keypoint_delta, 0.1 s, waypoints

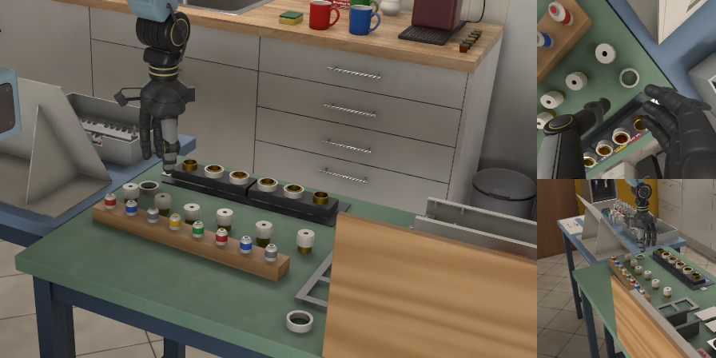R -188 659 1493, 0 100 1, -34 -1 94, 54, tips 0 -39 176, 30 37 178, 0 38 178, -30 38 178. Camera 742, 2 43 90, 100 -5 0

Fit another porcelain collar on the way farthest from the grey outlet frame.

R480506495510499499488500499t500500500i500500500m500501500r500501500
